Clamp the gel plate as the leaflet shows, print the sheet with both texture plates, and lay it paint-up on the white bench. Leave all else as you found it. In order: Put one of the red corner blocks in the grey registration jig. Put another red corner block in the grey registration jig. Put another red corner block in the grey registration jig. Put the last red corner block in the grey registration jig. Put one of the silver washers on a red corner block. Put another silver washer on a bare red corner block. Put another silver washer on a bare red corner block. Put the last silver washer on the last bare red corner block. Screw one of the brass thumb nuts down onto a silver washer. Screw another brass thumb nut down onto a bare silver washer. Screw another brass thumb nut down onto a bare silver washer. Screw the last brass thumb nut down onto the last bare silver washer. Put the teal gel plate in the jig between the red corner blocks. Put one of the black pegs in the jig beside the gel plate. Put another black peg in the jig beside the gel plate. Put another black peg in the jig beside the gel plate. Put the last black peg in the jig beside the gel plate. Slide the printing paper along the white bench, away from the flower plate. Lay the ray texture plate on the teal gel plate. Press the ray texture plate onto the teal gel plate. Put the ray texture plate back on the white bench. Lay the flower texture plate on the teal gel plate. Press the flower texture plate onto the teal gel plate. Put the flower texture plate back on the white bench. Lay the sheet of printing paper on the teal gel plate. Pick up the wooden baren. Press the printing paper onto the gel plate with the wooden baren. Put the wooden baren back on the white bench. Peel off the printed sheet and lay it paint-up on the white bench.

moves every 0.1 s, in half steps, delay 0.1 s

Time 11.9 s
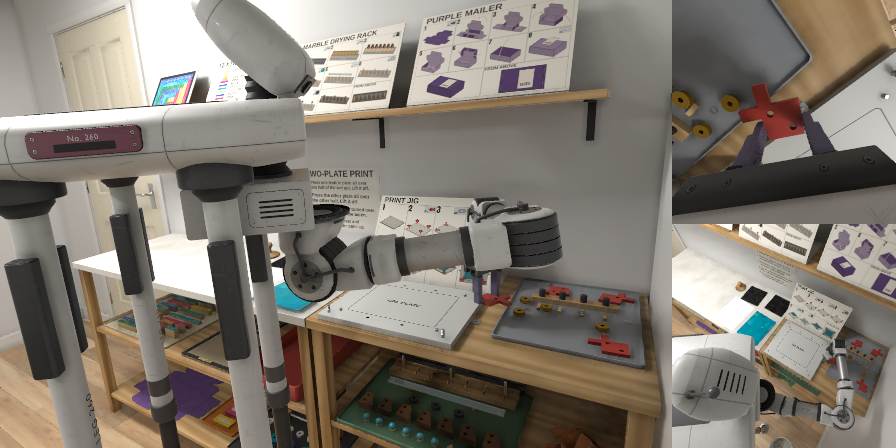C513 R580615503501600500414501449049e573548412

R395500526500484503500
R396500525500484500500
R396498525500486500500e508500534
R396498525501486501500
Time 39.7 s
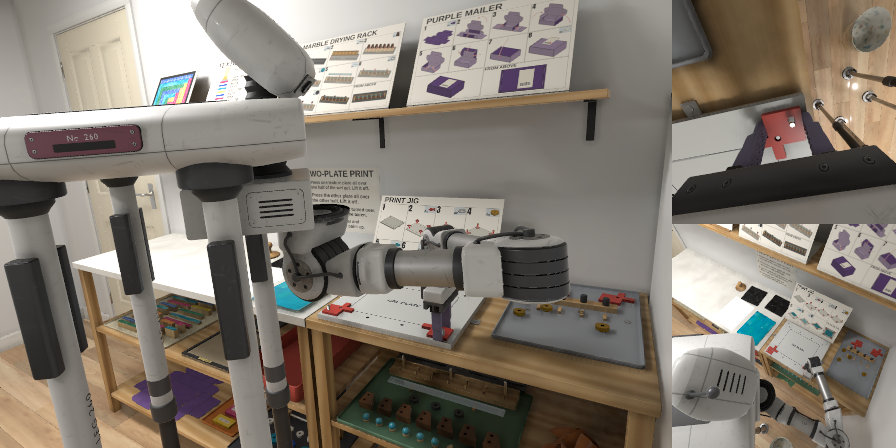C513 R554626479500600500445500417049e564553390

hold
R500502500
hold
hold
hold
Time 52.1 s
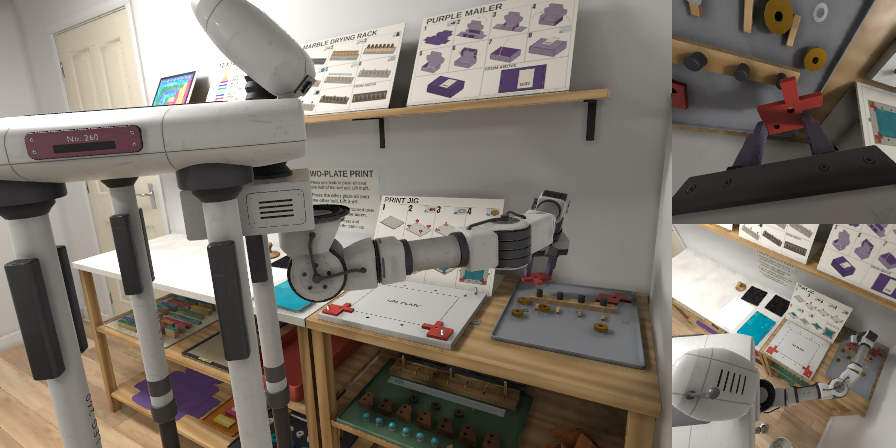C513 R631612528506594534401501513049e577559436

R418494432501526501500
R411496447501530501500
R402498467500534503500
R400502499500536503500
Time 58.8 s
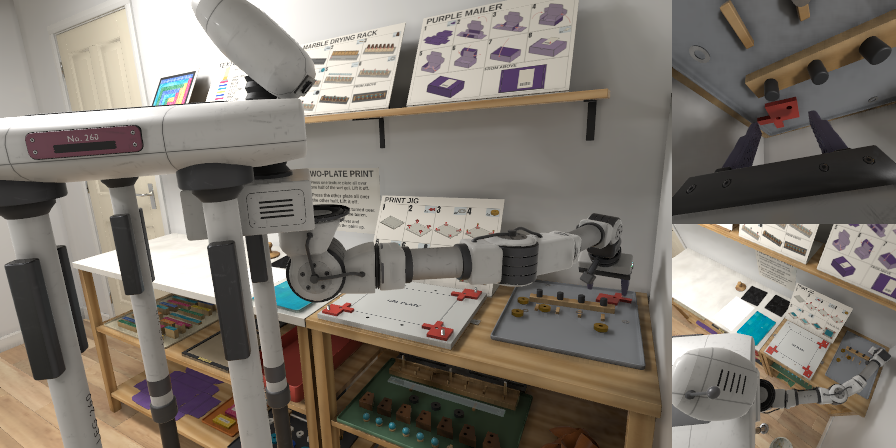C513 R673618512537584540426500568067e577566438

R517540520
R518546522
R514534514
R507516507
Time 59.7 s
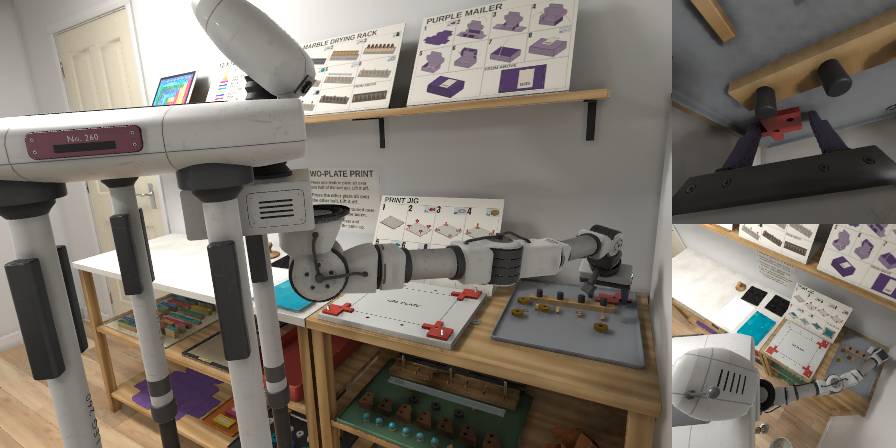C513 R677626516537584540426500568067e575571450

hold
R500500500500500500460
R500500500500500500460
R500500500500500500490
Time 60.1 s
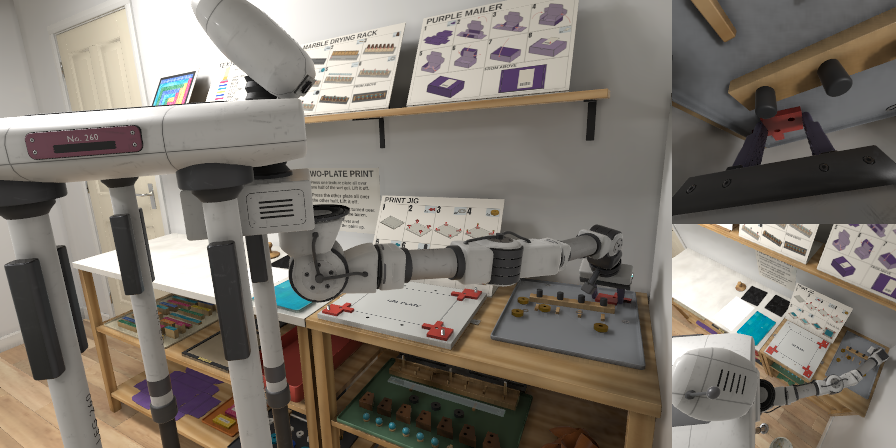C513 R677626516537584540426500568049e575571450

R500500500500500500490
R500500500500500500490
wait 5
R497482497
R492462491
R476442478
R457432466
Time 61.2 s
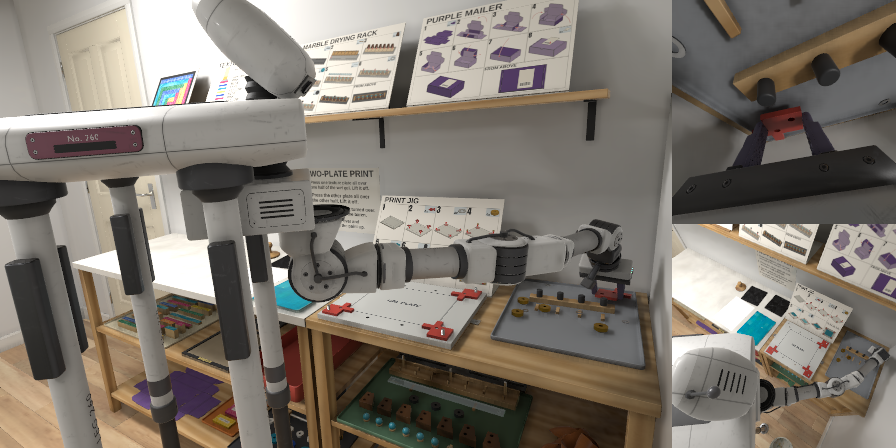C513 R673618513537584540427500568049e577567441

R436440459500506500500
R416454461500514500500
R403474465501522501500
R397488471501526501500
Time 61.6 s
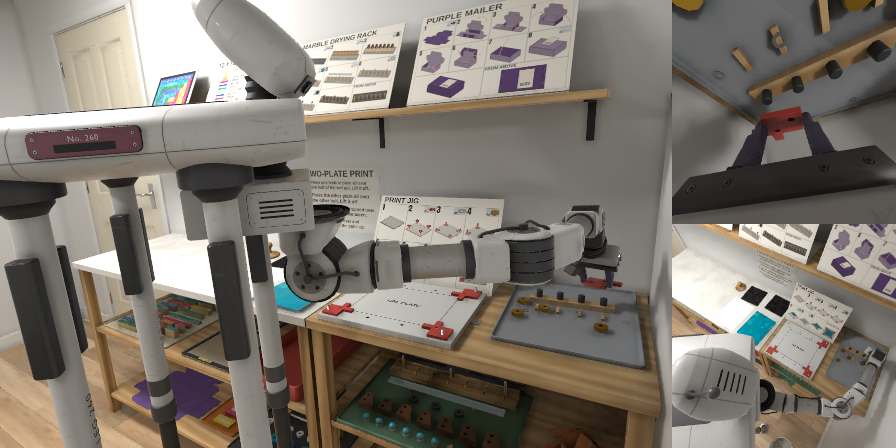C513 R658610506542583536433501575049e575557416

R395496474500528503500
R395498474499528501500e477462444
R394498479500528500500
R394498488501530501500
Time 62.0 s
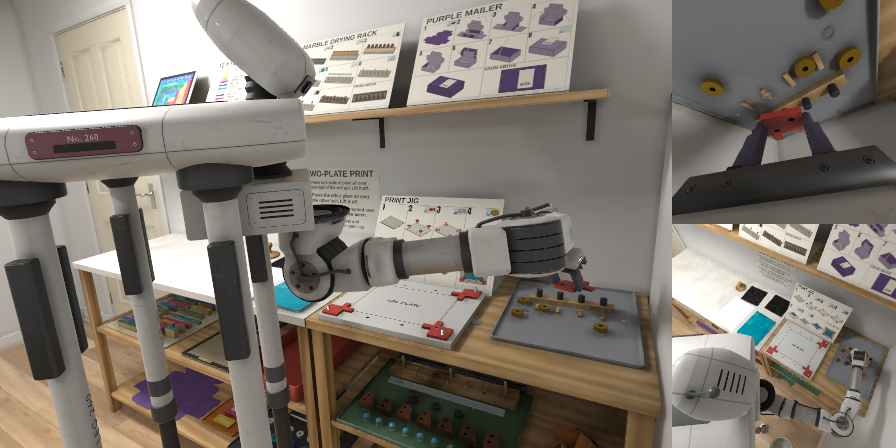C513 R636609500548583527450500587049e570548403

R395498500500532503500
R395498512499532501500
R398500526500532500500
R400500537500534500500
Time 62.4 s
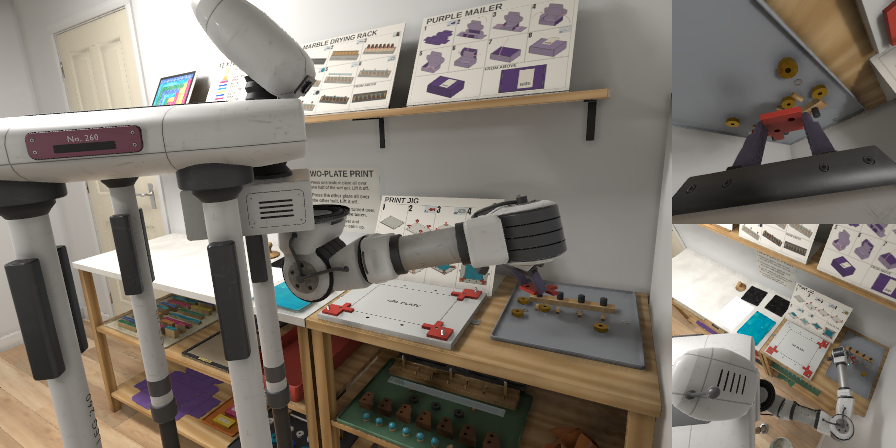C513 R611609503553584515474500597049e570543405

R404500547499534501500
R407500553499532501500
R408502557500532500500e519494601
R408502557500530500500e513496609
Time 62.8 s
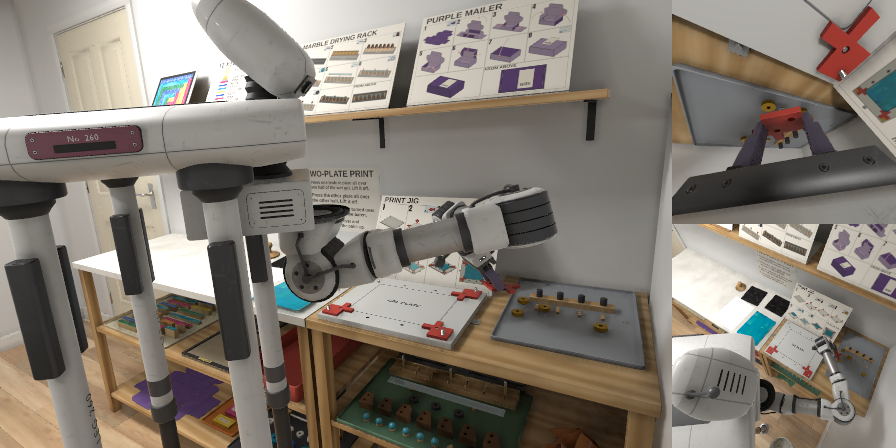C513 R593609513555584503495500600049e574541423

R408502557499530501500e507500612
R411502557499532501500
R411502557500532500500
R410502556500530500500e480498618
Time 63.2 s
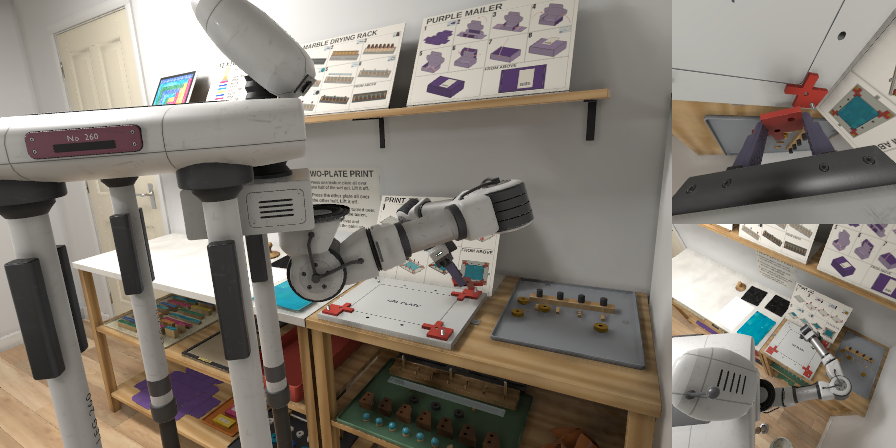C513 R571610526553584489521500598049e574542448

R408502557500530500500e469482615
R408500557500530500500e458476615
R408502557500530500500e451480611
R411502560500530500500e448494605
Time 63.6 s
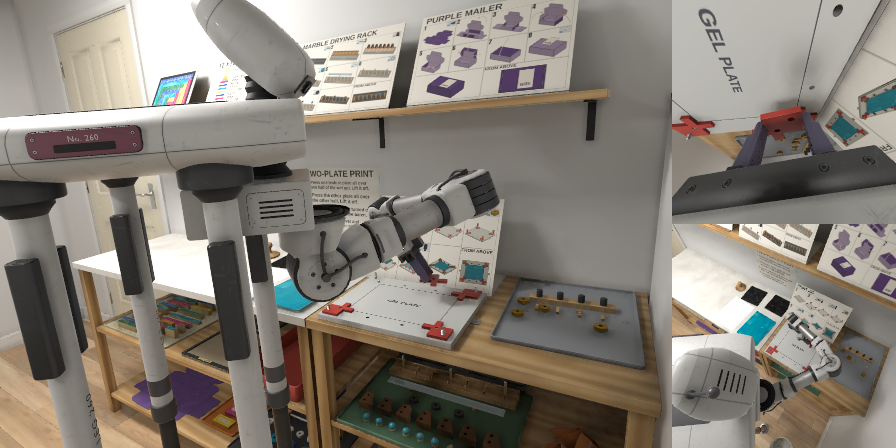C513 R554610537550584478540500592049e566538472

R415504565500528500500e440494602
R421504570501524501500e436498595
R428504578501516501500e434508588
R433506583e426504585
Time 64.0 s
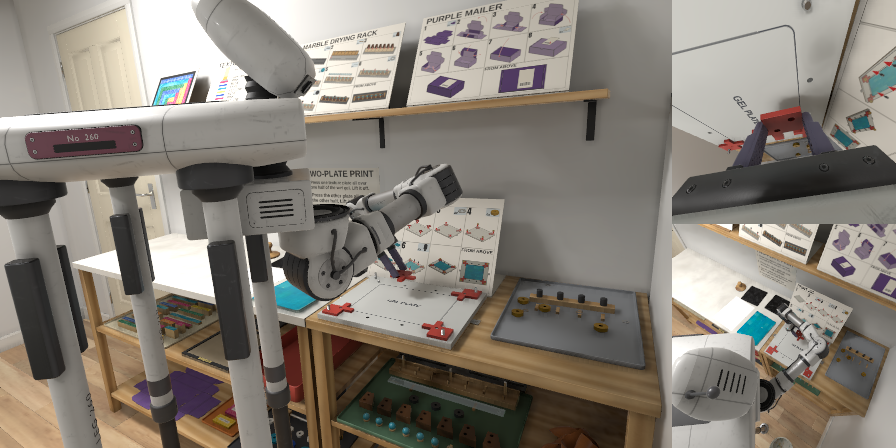C513 R535611554545584469556500583049e552539493

R441508589500500500500e420504579
R447508592
R464520581
R483532566
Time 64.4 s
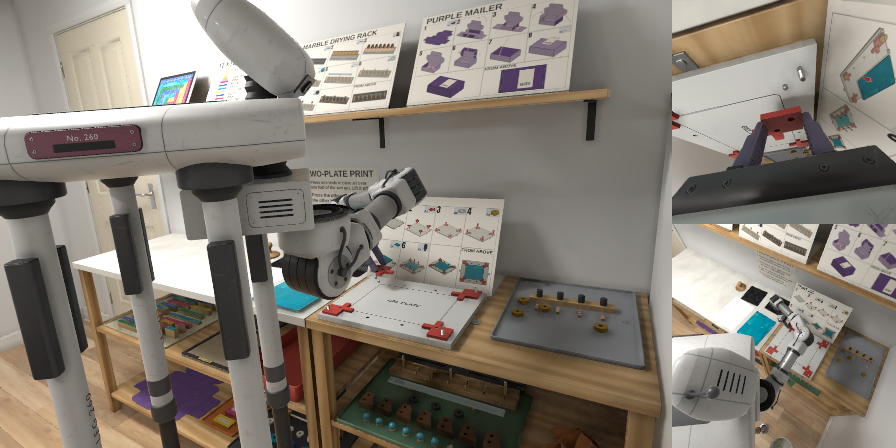C513 R525614572545584469556501583049e536543509

R496526540
R500512514
hold
hold
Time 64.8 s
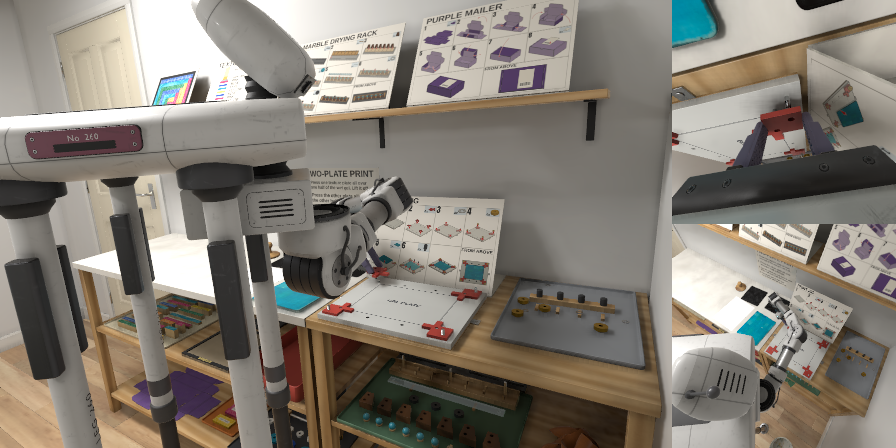C513 R525616576545584470556500583049e532546512

hold
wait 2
R500502500
R499504499
hold
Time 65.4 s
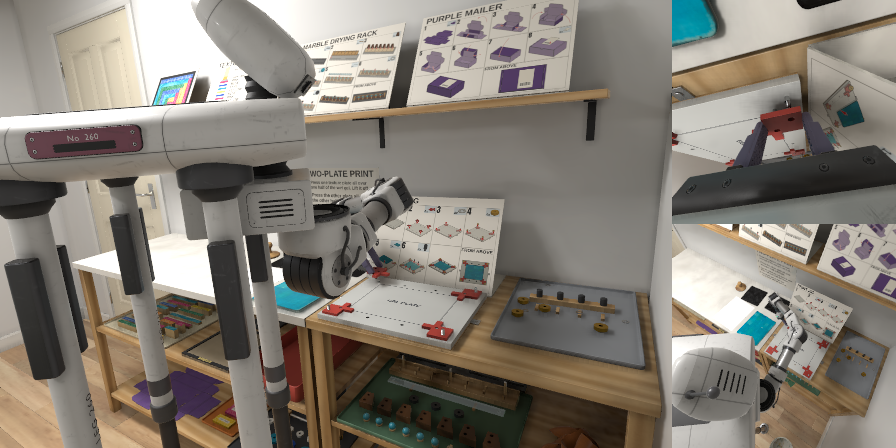C513 R525617576545584470555500583049e532547512

R500502500
hold
hold
R499508501
R499516501
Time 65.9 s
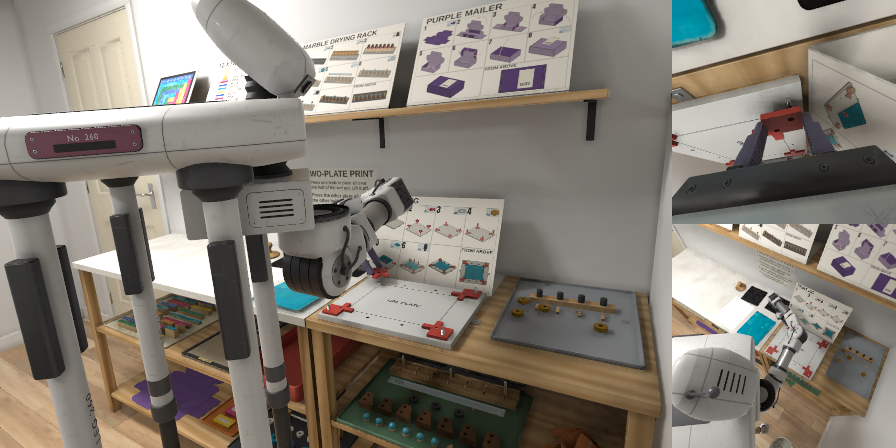C513 R525618576545584470555500583049e532547512

R499522501
R500522500
R500520500
R501516499
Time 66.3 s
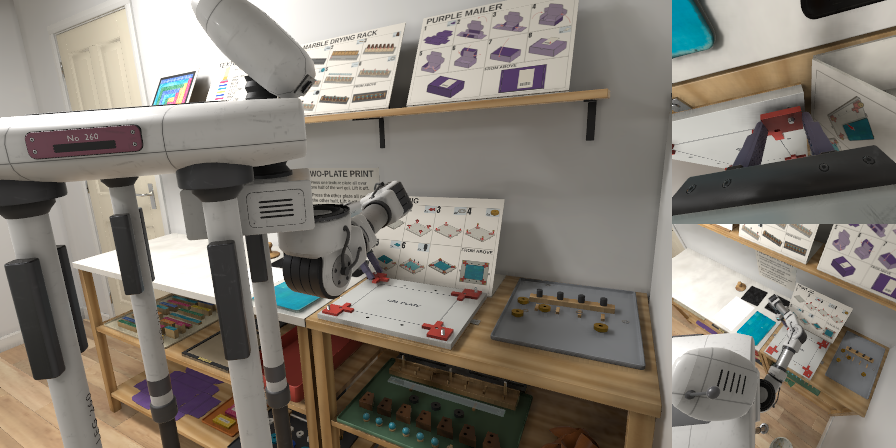C513 R524623576545584470555500583049e531550513

R500510500
hold
R500500500
hold
R500500500500500500512
hold
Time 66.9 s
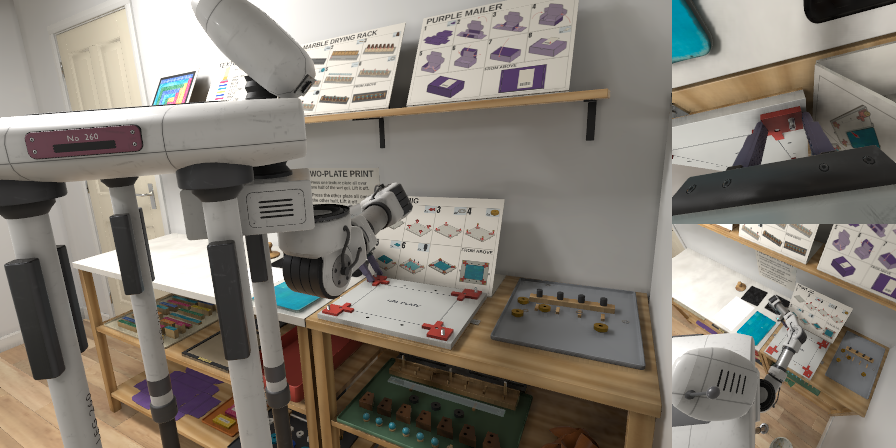C513 R525623576545584470555500583049e531550513

hold
hold
hold
hold
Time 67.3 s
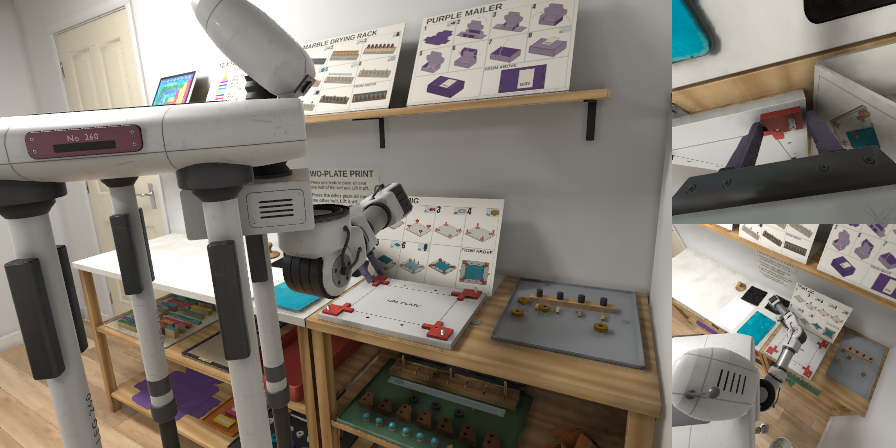C513 R524623576545584470555500583061e531550513

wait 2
R500480500
R504462496500498500469
R526454481497490503500
R552458464493482507500
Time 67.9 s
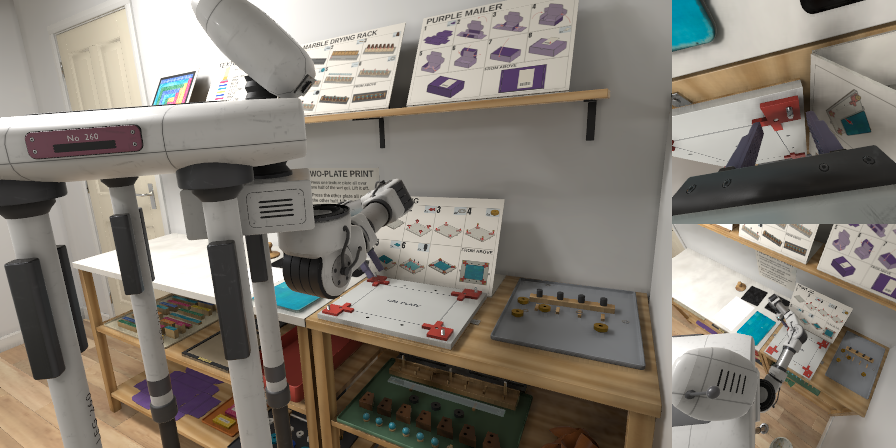C513 R526617574546584471553501585061e534546511

R573472452493474510500
R583490442493470513500
R588500438491468514500
R588500438490468513500
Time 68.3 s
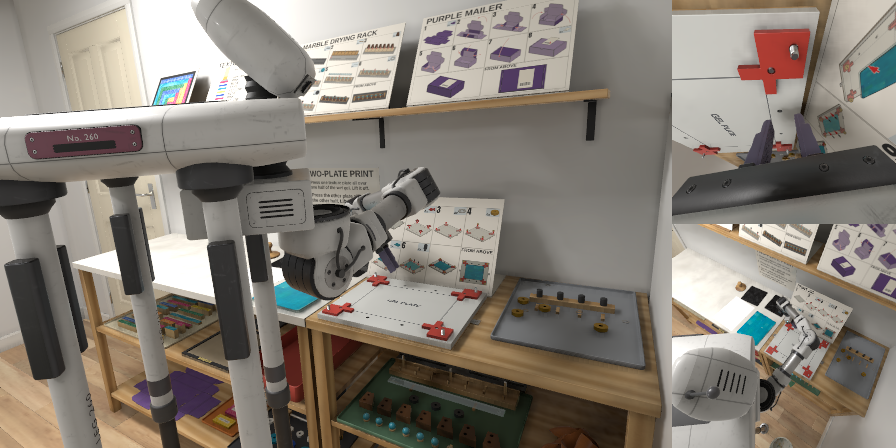C513 R546614561544587476530511595030e550539496

R589500440490468513500
R591500438490468513500
R589502437490468513500
R588500438490468513500
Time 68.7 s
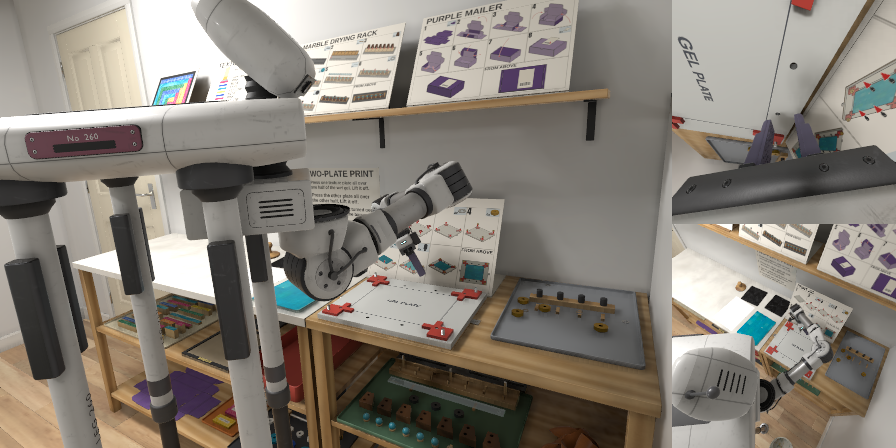C513 R565614548541589480505520598030e562536478

R588500438491468514500
R588500438491468514500
R589502437491468511500
R589502437491468511500
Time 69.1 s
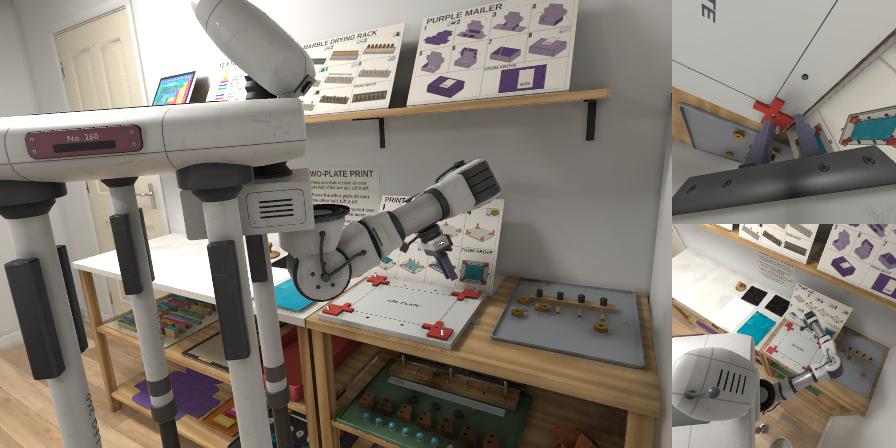C513 R584614534537591484480525595030e569534460

R589500437490468513500
R588500438490468513500
R586502437493466513500
R586502437491466514500
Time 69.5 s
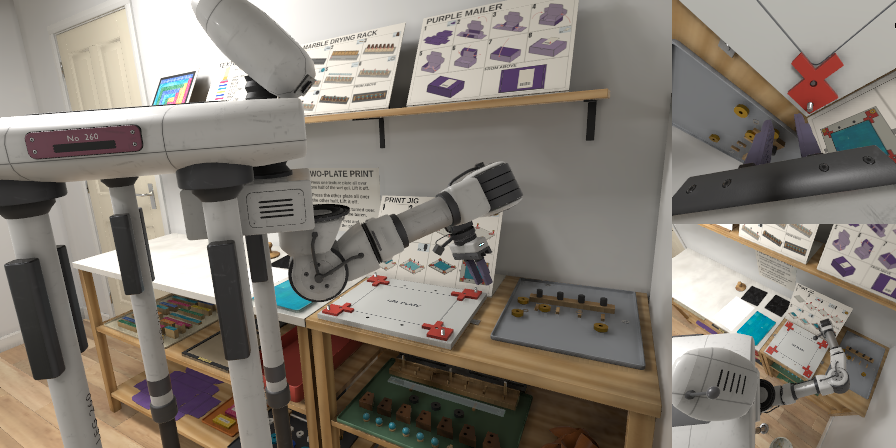C513 R603615521532594486455528585030e572535444

R589502437490466513500
R582506441494468517500
R553518457512488538500
R525526477528510556500
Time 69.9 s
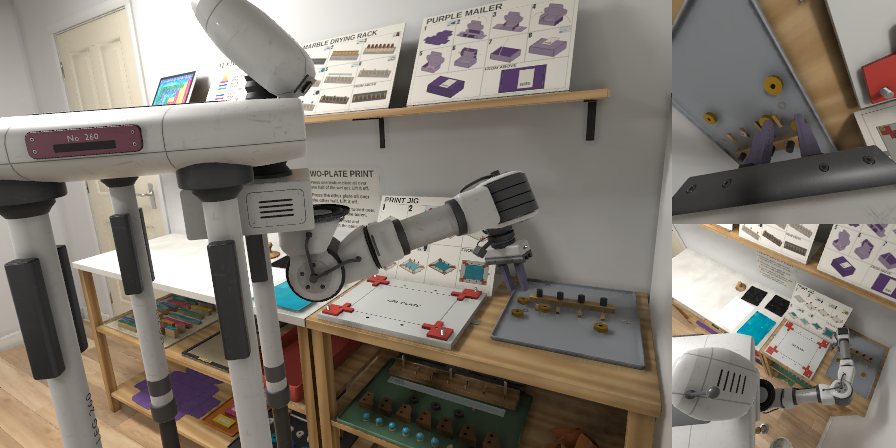C513 R617617510513599493439513578030e574540434

R509518492523512542500
R501506499510504516500
hold
hold
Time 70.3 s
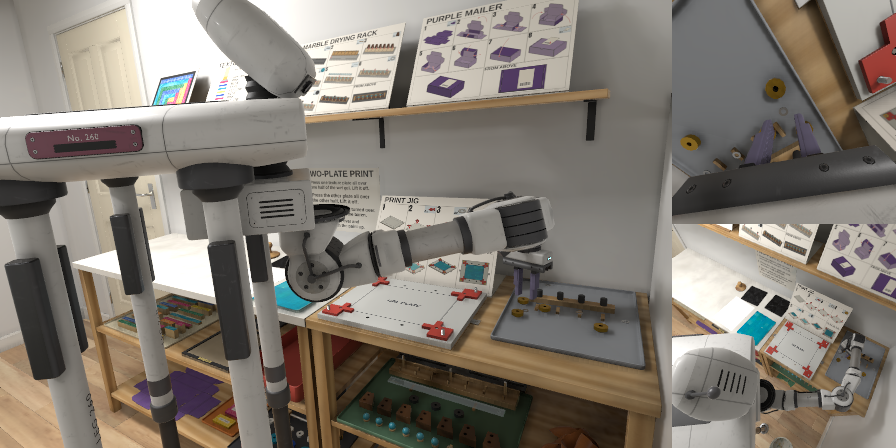C513 R618618510500600500441500580030e576547430

hold
hold
hold
R503518500
R503538500
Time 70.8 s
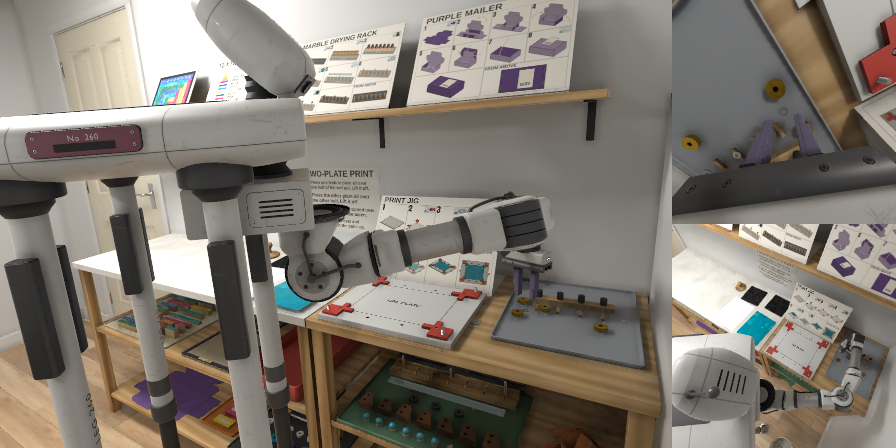C513 R618618510500600500441500580030e576548431

R501548499
R500542500
R500530500
R500518500
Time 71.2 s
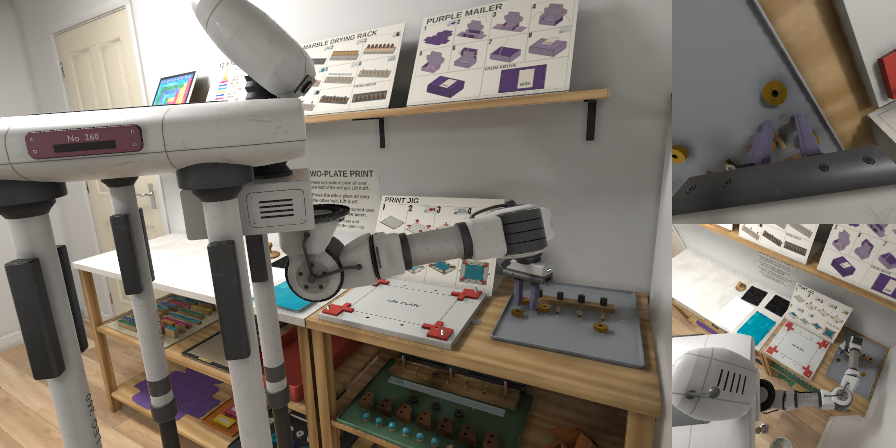C513 R618628510500600500441500580030e576552431

R500508500
R500506500
hold
hold
R500504500
R500502500
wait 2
R500502500500500500483
hold
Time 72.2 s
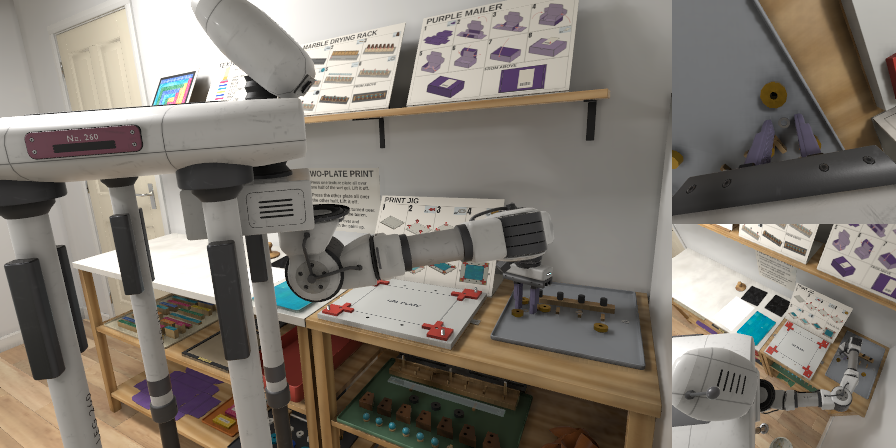C513 R618629510500600500441500580029e577553431

hold
hold
hold
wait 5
R491458505
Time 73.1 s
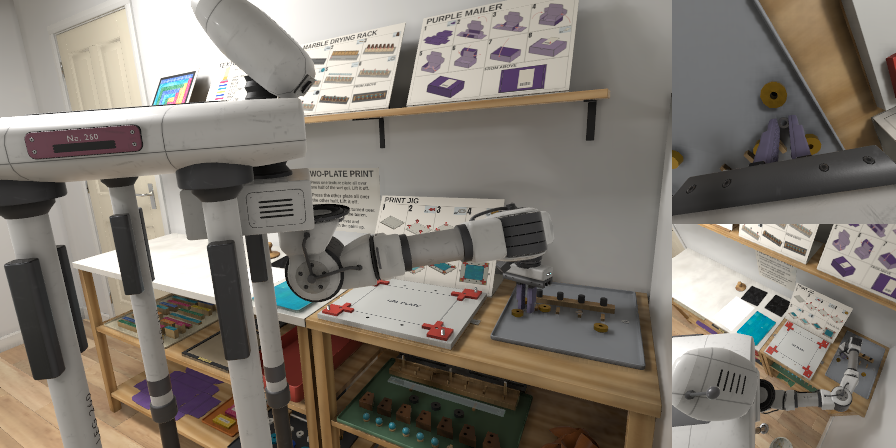C513 R618629510500600500441500580014e577553431

R478418515500494500500
R455422534500462500500
R432458551499426501500
R419484563499410501500
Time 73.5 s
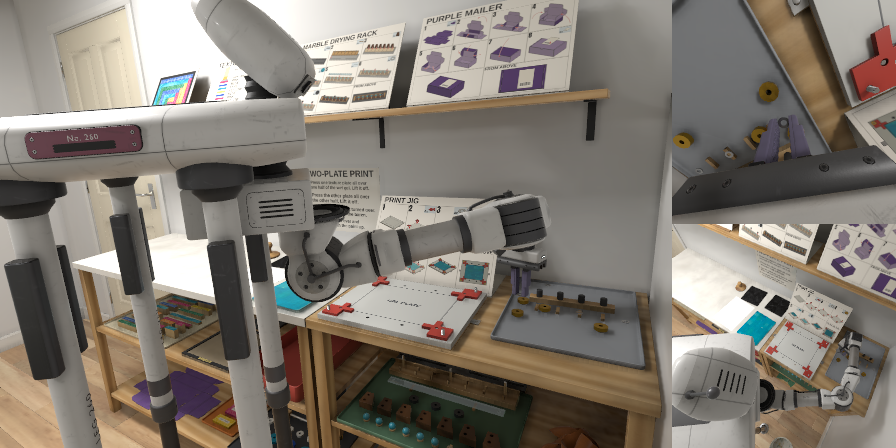C513 R609615516500600500421500561014e576546433

R414494566500410500500
R409498567501412501500
R409500567501414501500
R409500567500414500500
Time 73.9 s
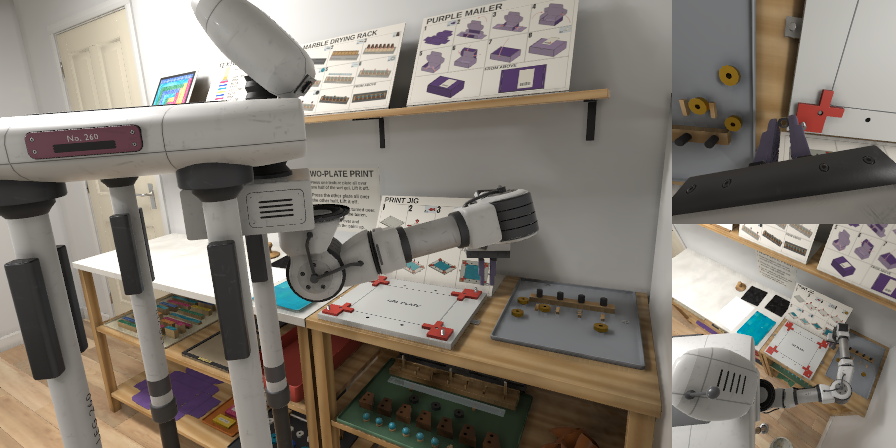C513 R593615529500600500400500508014e575546442

R409500567500412500500
R409500567500412500500
R409502567501414501500
R409500567501414501500
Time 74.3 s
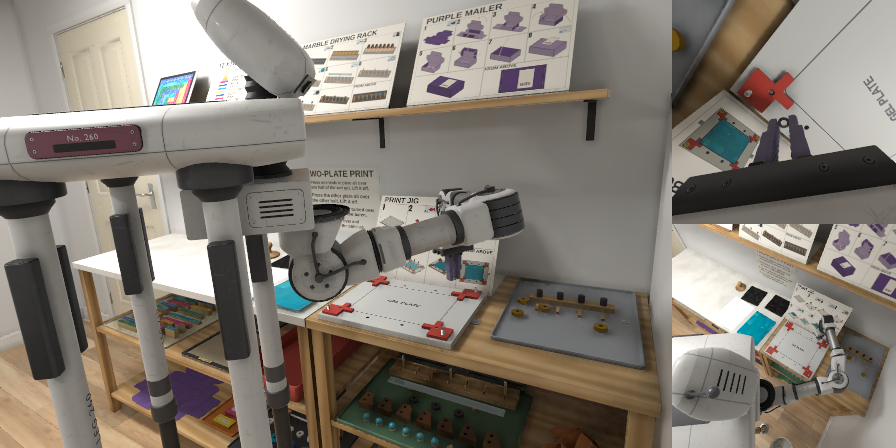C513 R573615543500600500416500446014e574548455

R409500567500414500500
R409500567500414500500
R409500567500414500500
R412500567500414500500
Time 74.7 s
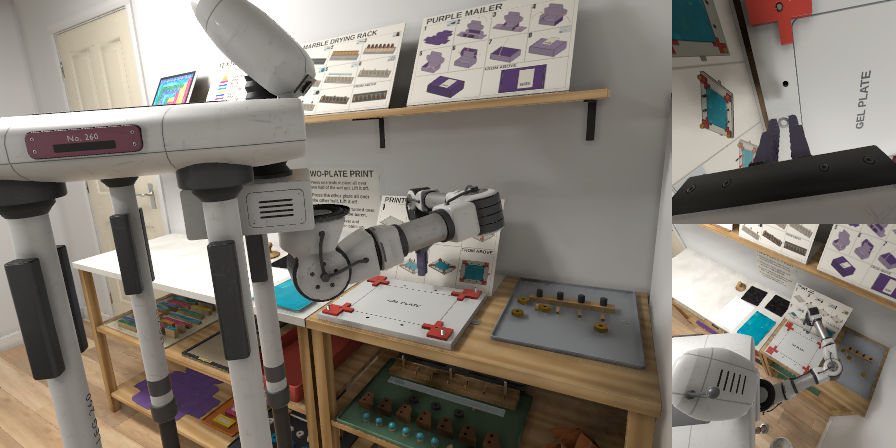C513 R554615557500600500465500406014e569550471

R411500566501412501500
R411500566501412501500
R412502565500414500500
R425512555500426500500
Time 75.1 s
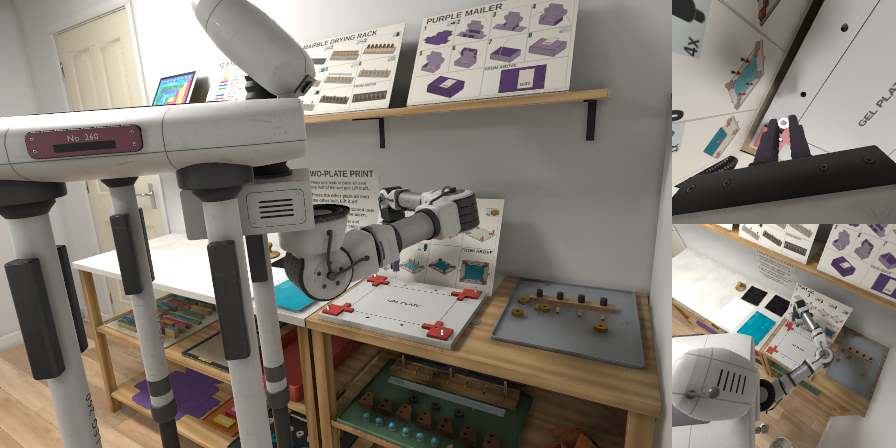C513 R532615573500600500536500407014e560552487

R444520543500446500500
R470516523500472500500
R488506508
hold
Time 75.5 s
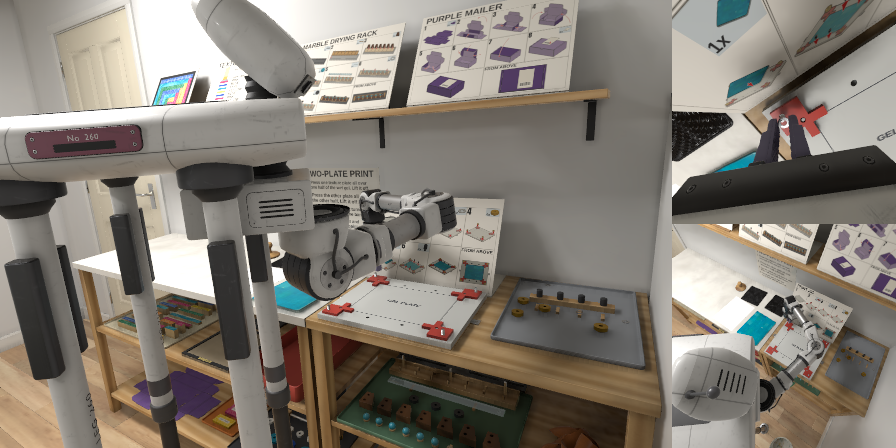C513 R524617579500600500559500419014e555554494

R500500500501500501500
hold
R501500499500500500500
hold
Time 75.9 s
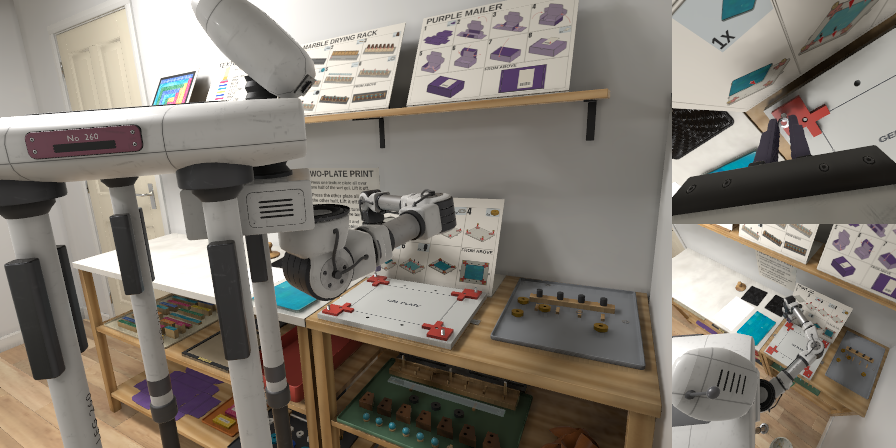C513 R524618579500600500559500419014e555555494

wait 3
R497502500500498500500
R497506500
R499512499
R500512500
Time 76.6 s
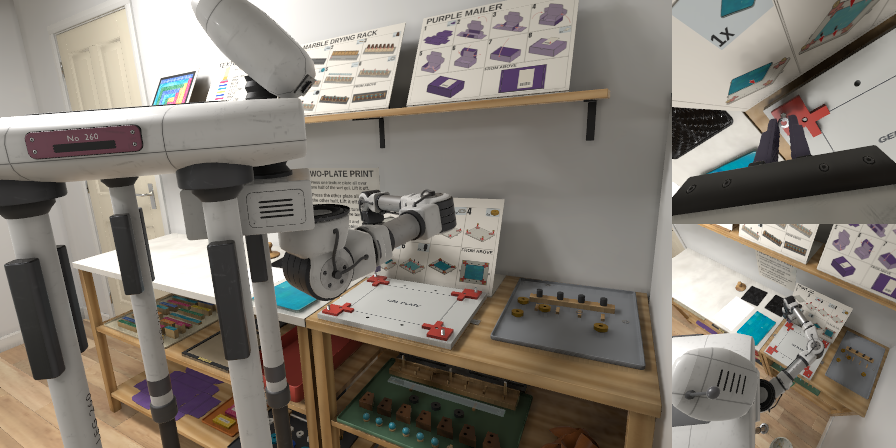C513 R524618579500600500560500420014e555555494

R500512500
R500516500
R500518500
R500512500
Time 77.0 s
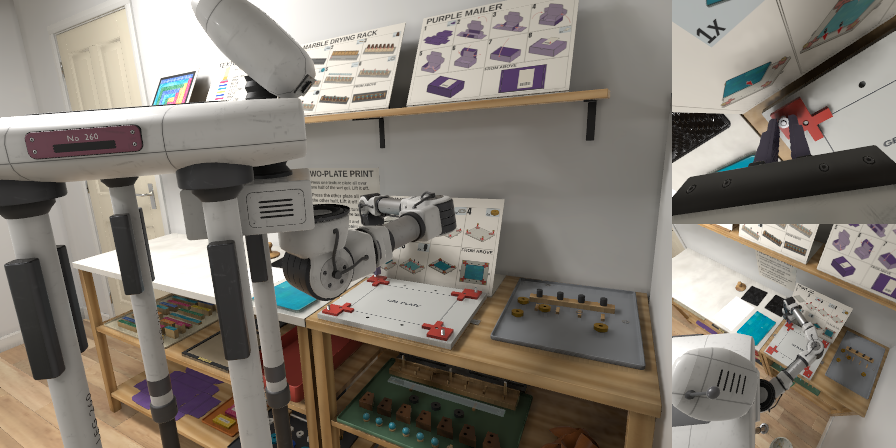C513 R524622579500600500560500420014e555557494

hold
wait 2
R500500500500500500511
hold
hold
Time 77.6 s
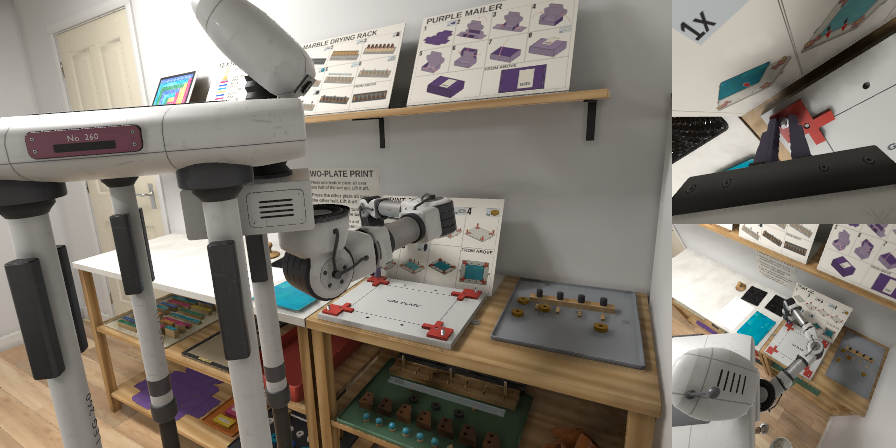C513 R524623579500600500560500420014e555557494

hold
hold
hold
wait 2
R500482500
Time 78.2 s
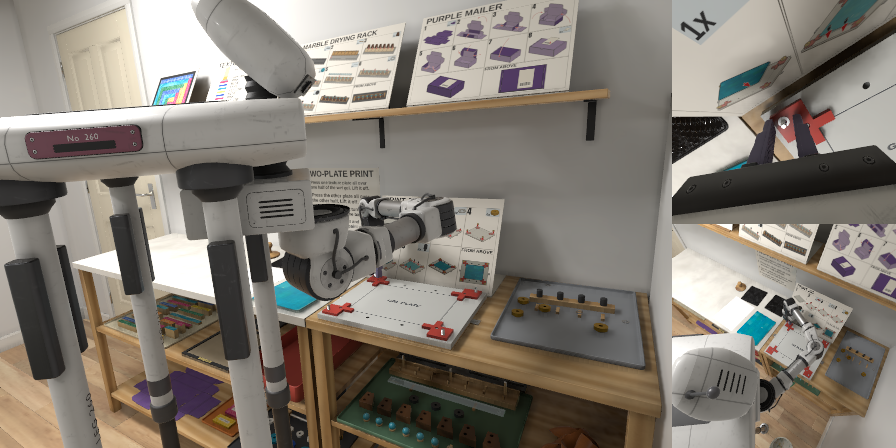C513 R524622579500600500560500420025e555557494

R504464496500502500496
R530460477500508500500
R559470457500516500500
R578484442500522500500
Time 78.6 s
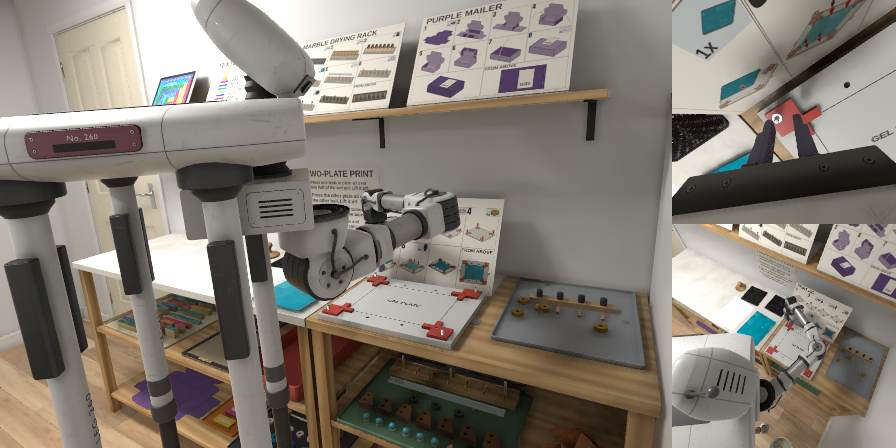C513 R532615573500600500553500415021e559553488

R585494435500526500500
R588500433500526500500
R588500433500526500500
R588500433497526500500
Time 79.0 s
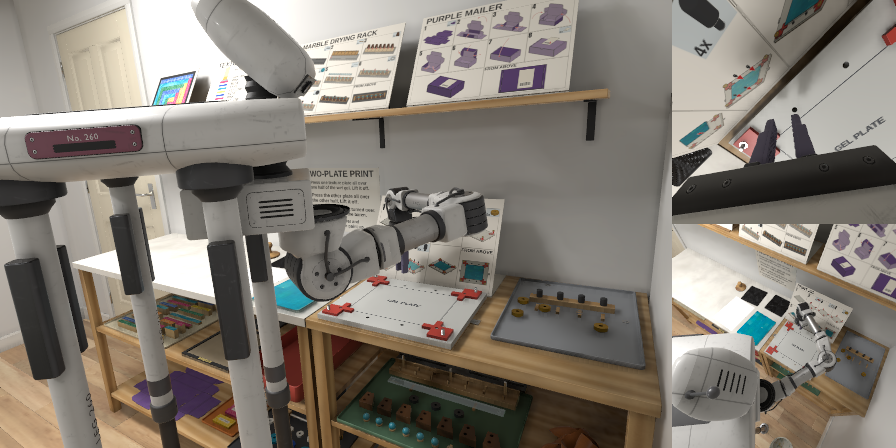C513 R549615560500600501538501407021e569552472

R588500433497526500500
R588500435500526500500
R589500434500526500500
R588500433500526500500
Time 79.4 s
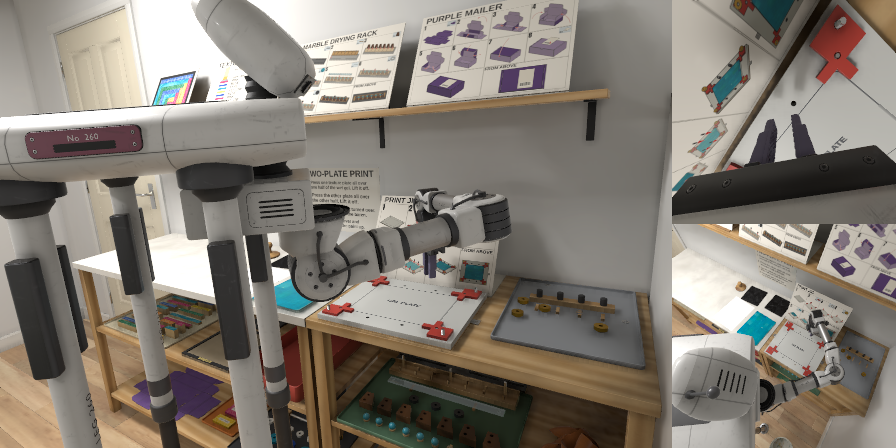C513 R568615546500600500519500402021e574551456

R588500433500526500500
R588500435499526499500
R588500435499526499500
R588500435500526500500
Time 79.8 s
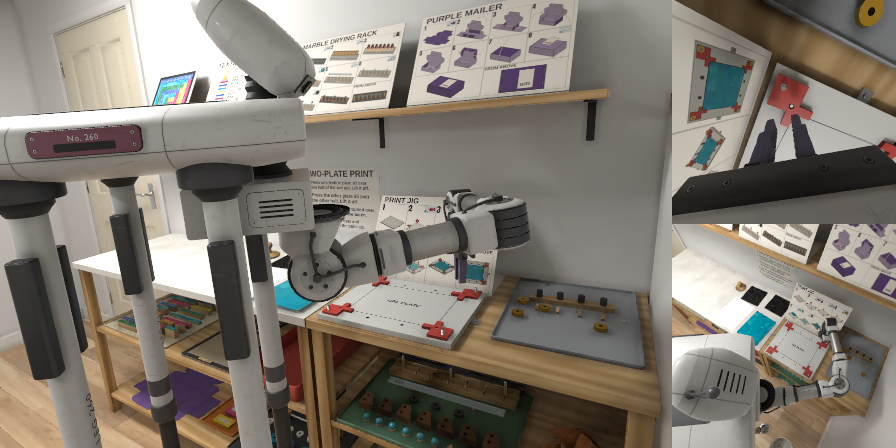C513 R587615532500600500500500400021e576551442

R591500436500526500500
R592502440500526500500
R593502441500526500500
R596500444499526499500
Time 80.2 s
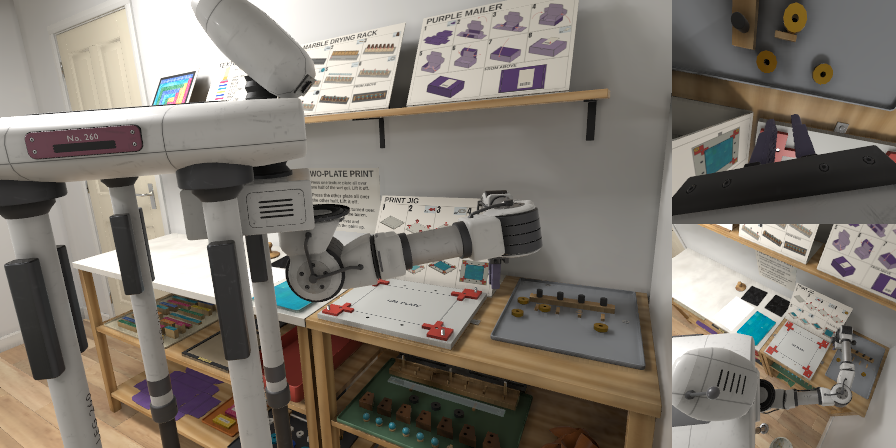C513 R606615519500600501480500402021e576552433

R597500446499526499500
R595502448500524500500
R596502450500526500500
R599502450499526499500
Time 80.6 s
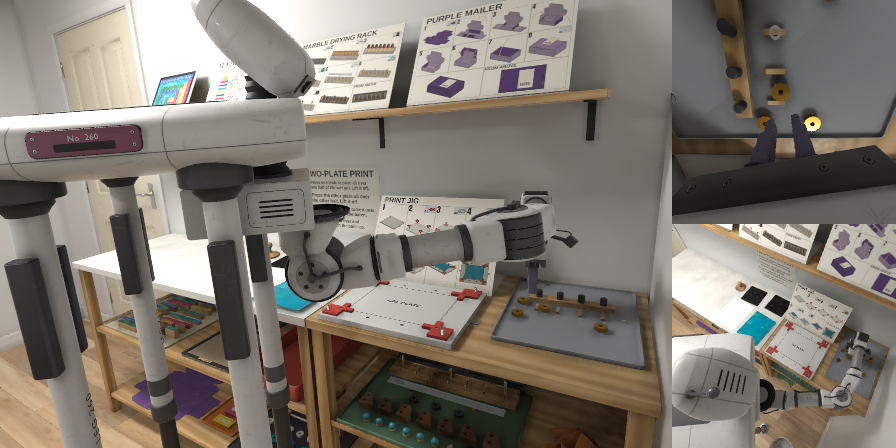C513 R627615508499600500462500408021e577553433

R596504453499526499500
R583512457500522500500
R567520466500518500500
R539518480499510499500
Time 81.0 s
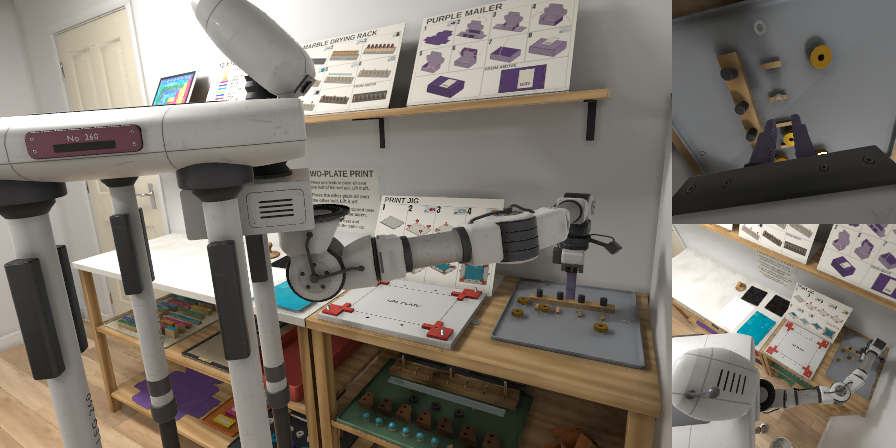C513 R645617498499600500447500415021e577557439

hold
R501500501
hold
hold
hold
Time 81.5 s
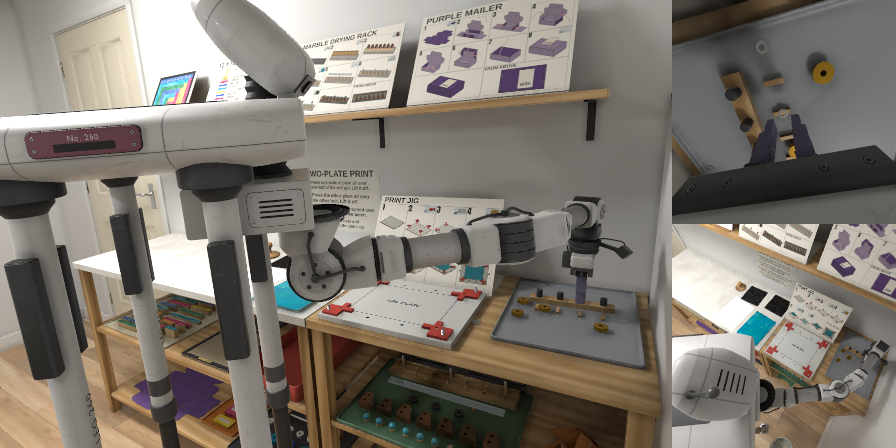C513 R647618498500600500446500416021e577557441

hold
R501524501
R503548503
R503550503
R501532501
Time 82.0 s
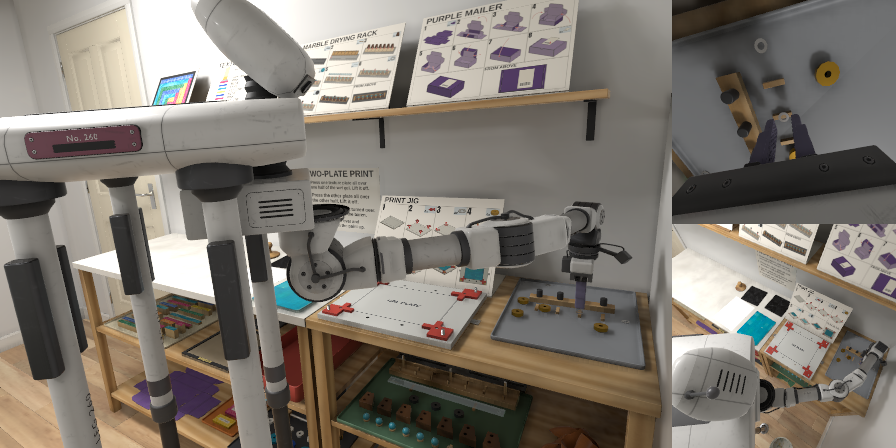C513 R648625498500600500446500416021e577561442

R499516499
hold
hold
R500506500
